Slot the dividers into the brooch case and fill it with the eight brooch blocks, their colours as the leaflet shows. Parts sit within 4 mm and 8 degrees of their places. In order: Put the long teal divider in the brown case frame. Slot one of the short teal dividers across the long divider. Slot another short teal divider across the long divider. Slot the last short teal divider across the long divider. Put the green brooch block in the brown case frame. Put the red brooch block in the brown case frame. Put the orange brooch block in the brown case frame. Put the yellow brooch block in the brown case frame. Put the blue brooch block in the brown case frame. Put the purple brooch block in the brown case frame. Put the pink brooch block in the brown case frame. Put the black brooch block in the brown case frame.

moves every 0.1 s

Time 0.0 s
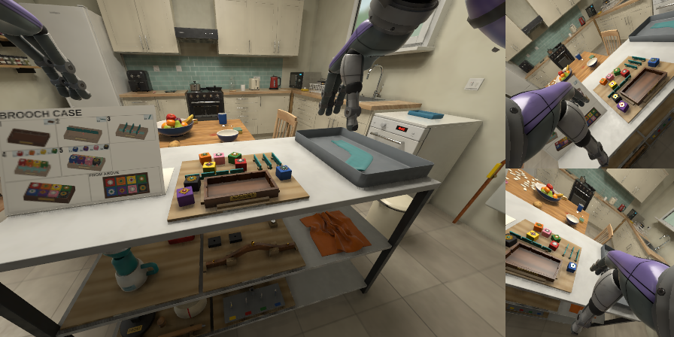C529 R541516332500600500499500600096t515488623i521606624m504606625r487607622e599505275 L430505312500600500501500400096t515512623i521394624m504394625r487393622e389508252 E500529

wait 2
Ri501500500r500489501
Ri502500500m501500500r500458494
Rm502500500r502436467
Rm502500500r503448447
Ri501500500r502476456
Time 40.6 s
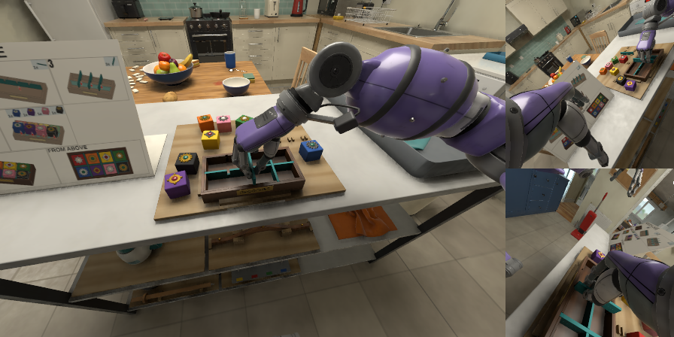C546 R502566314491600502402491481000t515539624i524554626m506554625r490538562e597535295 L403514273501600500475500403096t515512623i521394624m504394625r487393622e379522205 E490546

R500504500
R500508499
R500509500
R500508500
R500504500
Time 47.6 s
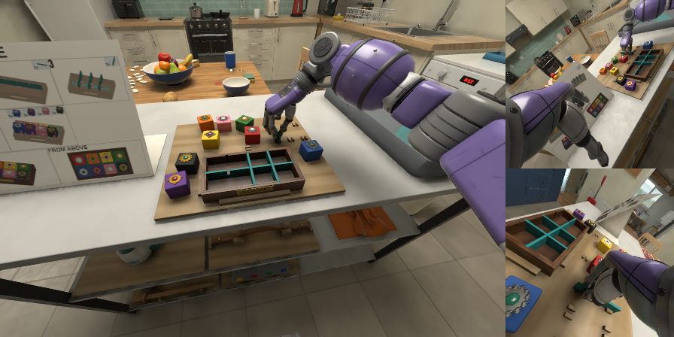C546 R520573359500600500402500482000t515539624i524554626m506554625r490537563e579534304 L403514273501600500475500403096t515512623i521394624m504394625r487393622e379522205 E490546

R500479500
R499474498
R492472488
R484474476
R477483466500500501500e514496494
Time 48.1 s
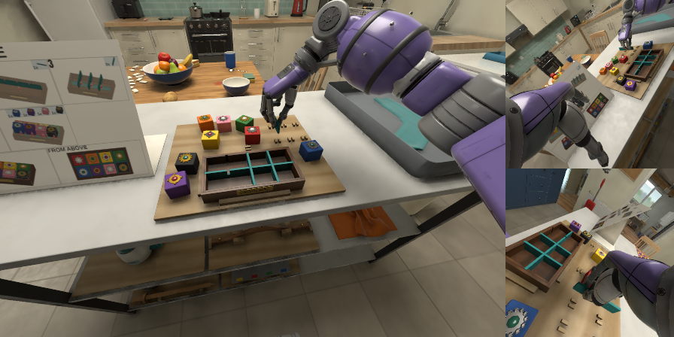C546 R517560354500600501402500482000t515538624i524554626m506554625r490537563e581529304 L403514273501600500475500403096t515512623i521394624m504394625r487393622e379522205 E490546

R473494459e515498494
R471500457499500501500
R470501456
R470500456499500502500
R470501456
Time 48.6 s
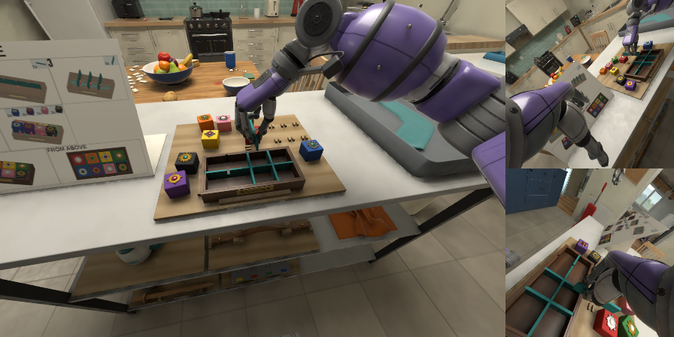C546 R502558331498600501402499482000t515538624i524554626m506554625r490537563e586529301 L403513273501600500475500403096t515512623i521394624m504394625r487393622e379521205 E490546

R471501457
R474501461499500501500e496497502
R480505469
R487509480500500501500
R493509490
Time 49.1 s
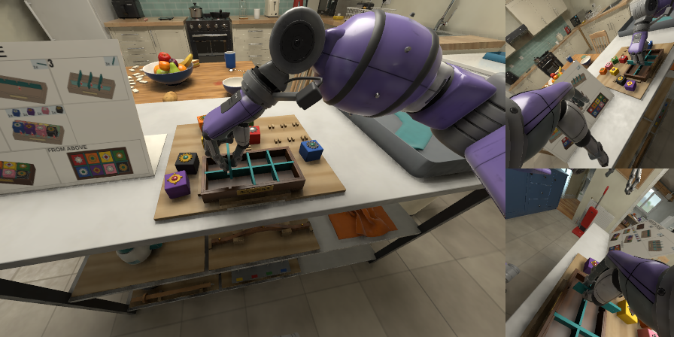C546 R490560312497600500402497482000t515538624i524554626m506554625r490537563e584529303 L403513273501600500475500403096t515512623i521394624m504394625r487393622e379521205 E490546

R497505497
hold
hold
hold
R501503500500500501500
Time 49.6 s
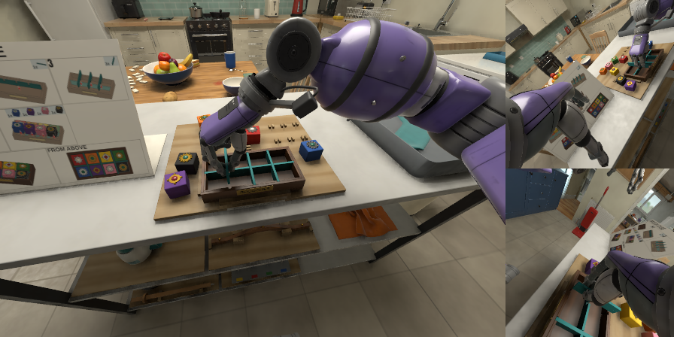C546 R489561311497600500402497482000t515539624i524554626m506554625r490537563e584530303 L403513273501600500475500403096t515512623i521394624m504394625r487393622e379521205 E490546

R501505500
R500505500
R500505500
R500505500
R500504500
